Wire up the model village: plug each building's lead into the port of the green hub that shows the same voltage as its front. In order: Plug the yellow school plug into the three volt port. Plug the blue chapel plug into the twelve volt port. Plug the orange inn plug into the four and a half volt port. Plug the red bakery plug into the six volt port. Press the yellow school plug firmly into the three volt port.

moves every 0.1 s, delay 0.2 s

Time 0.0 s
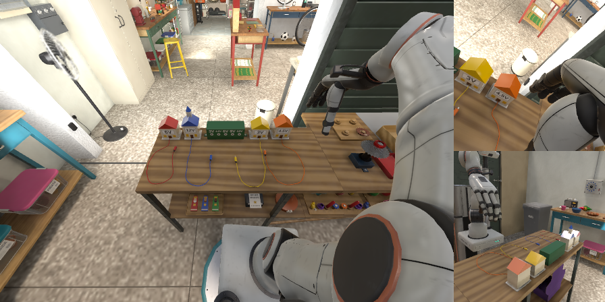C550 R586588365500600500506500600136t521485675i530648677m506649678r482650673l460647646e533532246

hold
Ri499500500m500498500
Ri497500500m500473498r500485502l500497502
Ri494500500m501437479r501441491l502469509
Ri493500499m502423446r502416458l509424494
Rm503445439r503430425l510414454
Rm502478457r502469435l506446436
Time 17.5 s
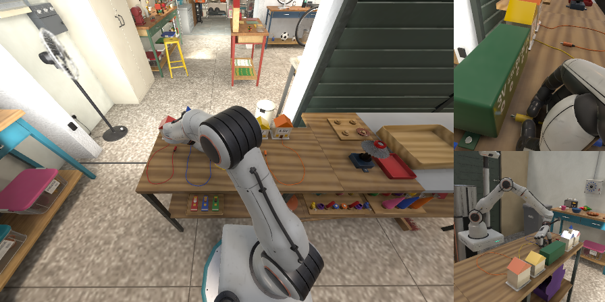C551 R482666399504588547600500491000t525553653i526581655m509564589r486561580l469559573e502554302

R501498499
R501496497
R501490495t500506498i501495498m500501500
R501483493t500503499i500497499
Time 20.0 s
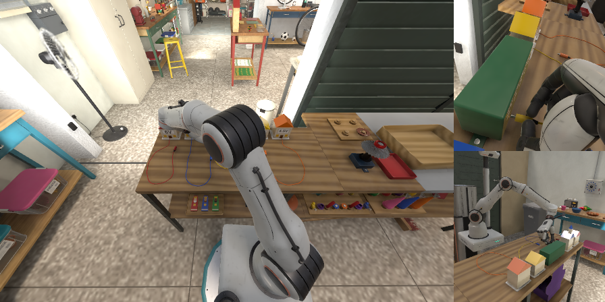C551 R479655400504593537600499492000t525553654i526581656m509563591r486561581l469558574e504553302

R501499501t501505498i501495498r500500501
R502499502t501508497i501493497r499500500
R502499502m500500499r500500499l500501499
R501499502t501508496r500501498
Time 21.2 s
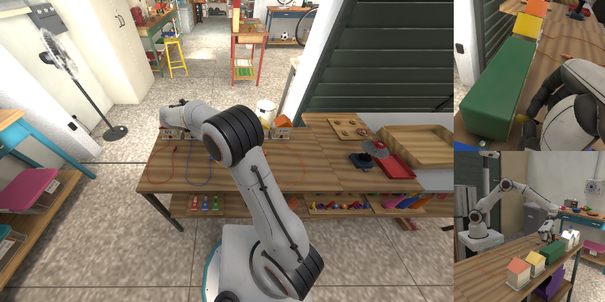C550 R479655403504593537600499492000t523554654i526581656m509563589r486561580l469559573e503554304

R501499502m500501500
R501499502
R501499504
R501500506
R501500508
R501499509
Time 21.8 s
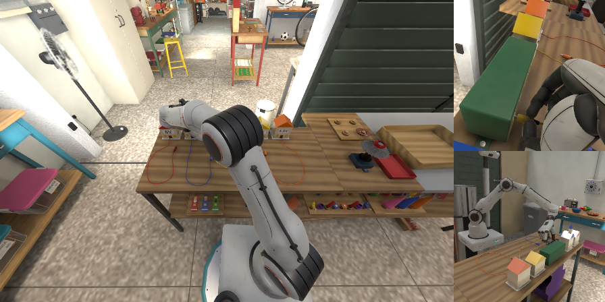C550 R479655403504593537600499492000t523554654i526581656m509564589r486561580l469559573e503554304

R501499509
R501499509
hold
hold
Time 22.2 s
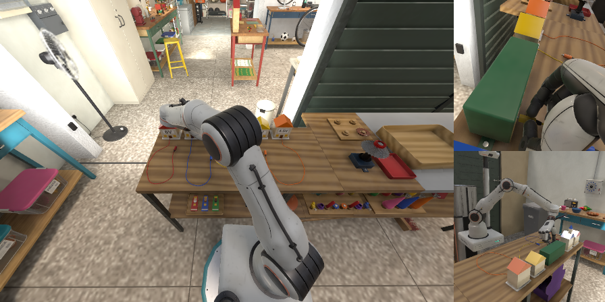C550 R479655405504593537600499492000t522555654i526581656m509564589r486561580l469559572e503555305

Rt507517492
hold
hold
R501498500
R501498497
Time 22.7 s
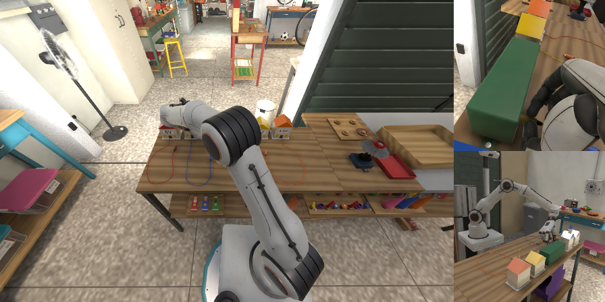C550 R479655405504593537600499492000t522555654i526581657m509564589r486561580l469559572e503556306

hold
hold
Rt505513493i503487493
Rt502504498i501496498
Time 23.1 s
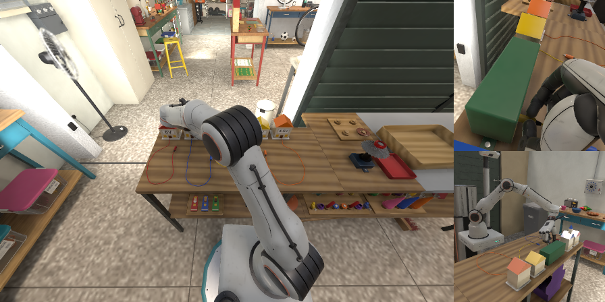C551 R479655405504593537600499492000t523554654i526581657m509564589r486561580l469559573e503555305

R502499499t500499500i500501500
R503498500
R503498499t499498500i499502500
R503498499t500497500i499503500
R502495498t500493501i499506500m500499502r500499502l500499502
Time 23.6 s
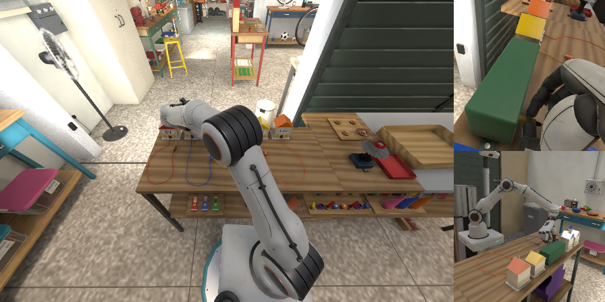C551 R480655405504593537600499492000t523553655i526581657m509564589r486561580l469559572e503555305

R501490496t501489501i499509500m500499508r500500505l500500504
R500483492t501491500m500499508r500497508l501497507
R500479487501500500500m500500509r500499504l501499504
R499480475502500500500m500499508r500496506l502497505
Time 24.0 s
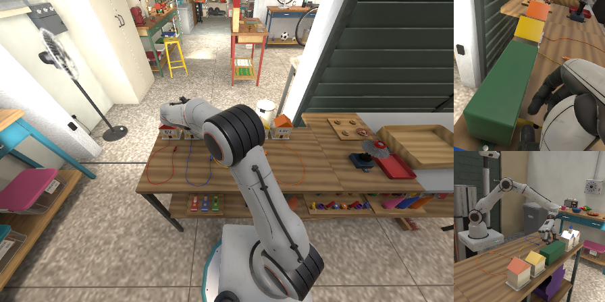C551 R480652404504593537600499492011t523544655i525589657m509563594r486561583l468559575e504554304

R498485463502500500500m500499507r500497505l501499505
R497492455502500500500m500500503l501498504
R496499451502500499500m500500502r500500503l500500503
R496504450502500499500r500501502
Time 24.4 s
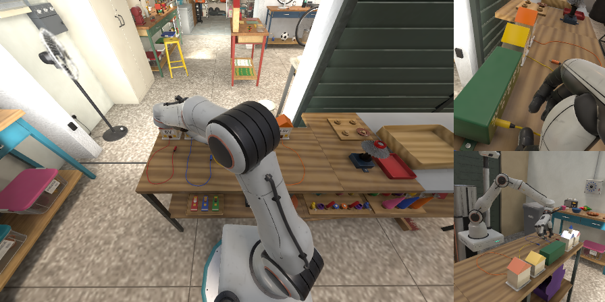C551 R479645392503592540600500493015t524541655i524592657m509562604r486556591l470555582e507547296

R497507455502500500500
R498514467502500500500
R499520481501500500500
R500520493501500500500
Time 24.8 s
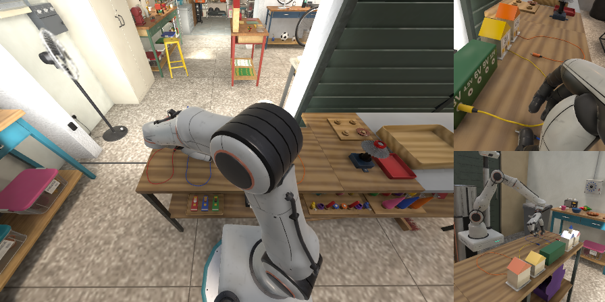C550 R477647372503589545600500494015t524541655i524592657m509562605r486557594l469555584e510541284

R501514499501500500500
R501506501
hold
hold
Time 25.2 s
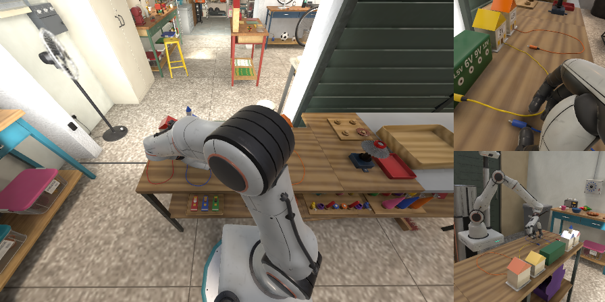C551 R477655370503588547600500494015t524541655i524592657m509562605r486557594l469555585e508542284

hold
R499505502500501500500
R498511505500502500500
R500515505500503500500
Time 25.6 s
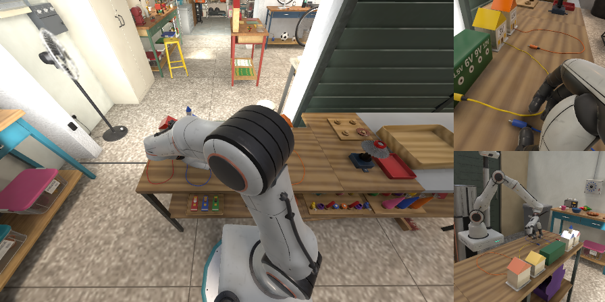C550 R477655370503588547600500494015t524541655i524592657m509562605r486557594l469555585e508542284

R505515504
R509513502
R511510500
R508507499
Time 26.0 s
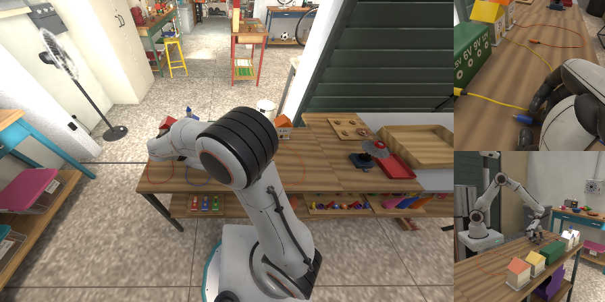C551 R478661372505588546600499490015t524541655i524592657m509562605r486557594l469555585e505545288

R504507499
R502506499500501500500
R502505499
hold
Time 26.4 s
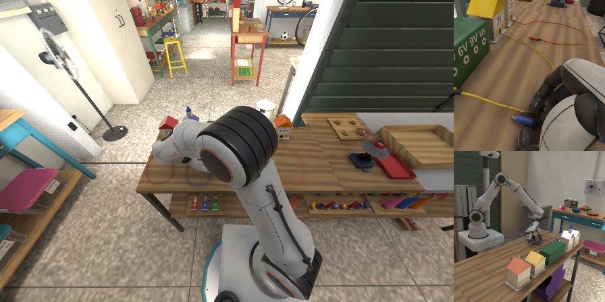C550 R480665372505588547600500490015t524541655i525592656m509562605r486557594l469555585e505545289

hold
Rt500503500i499498501
Rt500505500i500496501
R501501499i499500501
Rt500503500
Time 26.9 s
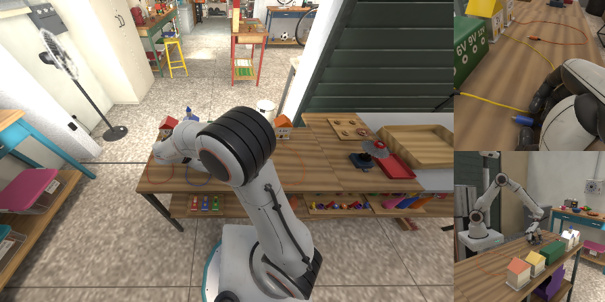C550 R480665372505588546599499490013t524542655i525590656m509562605r486557594l469555585e504546290

Rt500502500i499502500
Rt500502500
Rt500503500i500501501
Rt500503500
Rt500503500i500501501
hold
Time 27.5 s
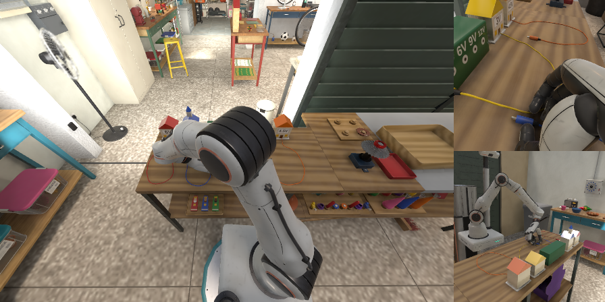C550 R480665372505588546599499490008t524547655i525591655m509562605r486557594l469555585e504546289

Rt500502500
Rt500502500
Ri499501501
Rt500502500
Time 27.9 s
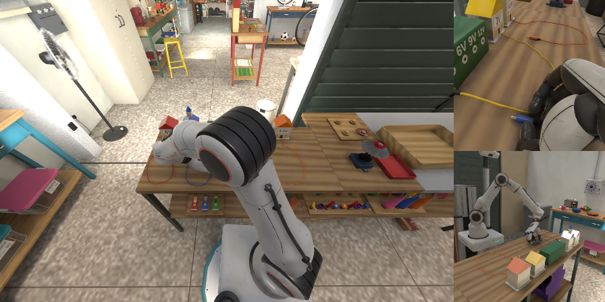C550 R480665372505588546599499490005t525550655i525591656m509562605r486557594l469555585e504546289

R500498499t500502500
R500494499t500502500
R501486499t500502500
R501476500t500502500
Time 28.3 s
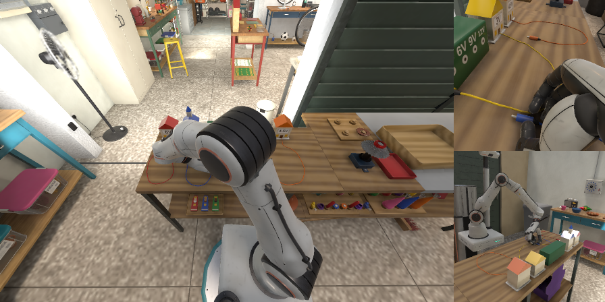C551 R480665372505588546599499490003t525552655i525591656m509562605r486557594l469555585e504546289

R504468503t500502500
R508465510501499500500t500502500
R517475522
R526487533500500500500t500502500
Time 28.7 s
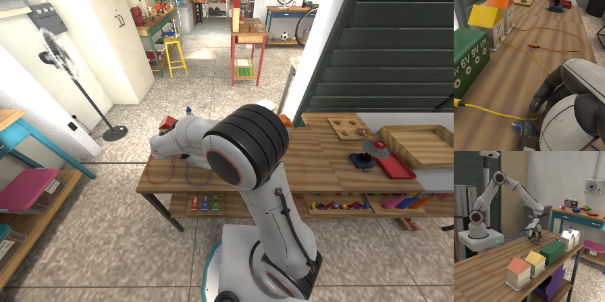C550 R481656373505588546599500490001t525554655i524591657m509562605r486557594l469555585e508543286

R531495539500500500500
R533498537t500502500
R539499528t500502500
R544499517501499500500t499502500
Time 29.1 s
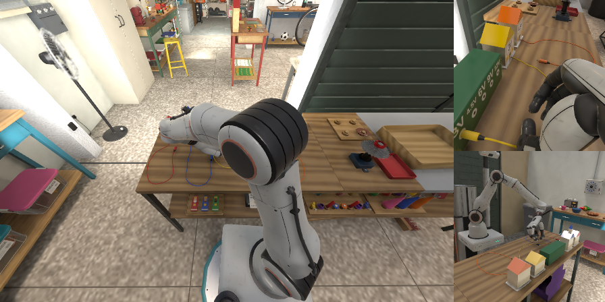C551 R490649386504589546600500491000t525556655i524591657m509562605r486557594l469555585e514541288

R547499507t499498500i500499500
R546501501t500500498i501497499m500500499r500501499l501500499
R537505499501500499500t500501500i500498500m499500500r500501500l501500500
R527510499i500495500r500500501
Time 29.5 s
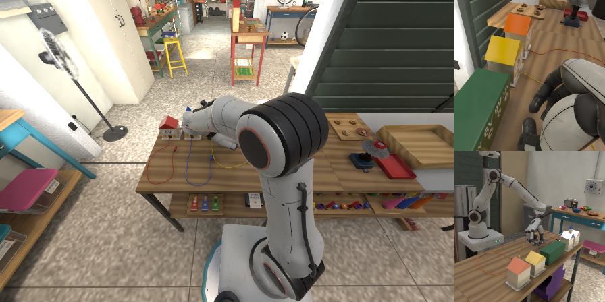C551 R508649394503589546600501492000t524558655i524591657m509562605r486557594l469555585e521539289

R514513498r500500501
R506512498t500501500i501495500m500500501
R501507499i501495500
Ri501495500
